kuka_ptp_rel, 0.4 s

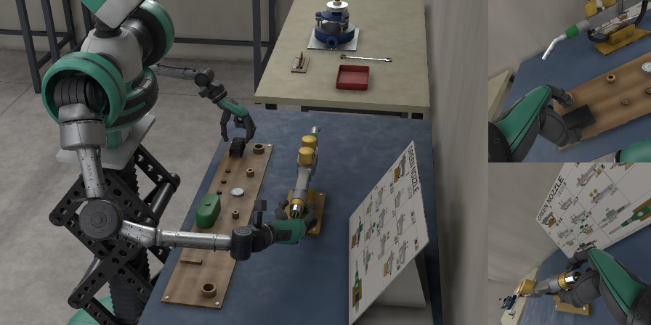R joints 16 35 -21 80 119 -43 10, 529 -137 934, -2 100 -6, 97 0 -23, 43, tips 15 18 124, 24 75 126, 6 76 126, -10 40 65, -21 40 59. L joints -53 27 27 136 47 -47 7, 267 315 857, 3 -23 -97, -100 -6 -1, 52, tips 15 -13 124, 24 -80 125, 6 -80 125, -10 -40 66, -22 -40 59. Torso joints 328. Base. Camera 731 -1568 1969, -19 83 -53, 98 21 -3

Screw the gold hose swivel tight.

R: PTP_REL {A1 2.78, A2 -17.80, A3 17.58, A4 -17.26, A5 4.65, A6 -22.05, A7 -44.79}
R: GRIP(42.5)
R: SET_ring({ring_x 0.1, ring_y 0.0, ring_z 0.9})
L: PTP_REL {A1 -0.08, A2 -0.11, A3 0.01, A4 0.26, A5 -0.21, A6 -0.09, A7 0.12}
